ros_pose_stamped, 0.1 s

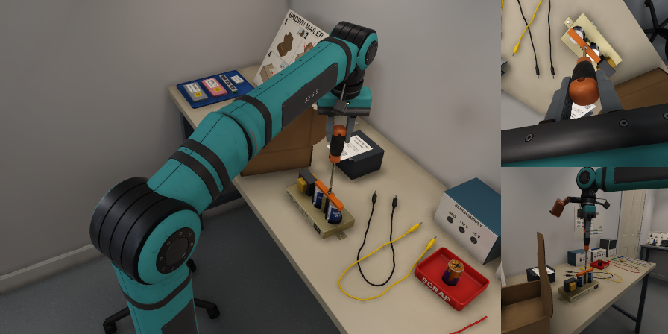R 429 385 1077, 1 0 -100, -99 14 -1, 31. Base. Camera 160 -434 1703, 6 76 -65, 100 -8 0
pose: {position: {x: 0.4292, y: 0.3845, z: 1.0769}, orientation: {x: -0.657, y: 0.754, z: -0.003, w: 0.004}}
gripper: {position: 0.0311}
base: {forward: 0.0000, left: 0.0000, turn_left: 0.000}

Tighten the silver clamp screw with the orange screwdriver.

pose: {position: {x: 0.4292, y: 0.3841, z: 1.0776}, orientation: {x: -0.851, y: 0.525, z: -0.001, w: 0.004}}
gripper: {position: 0.0216}
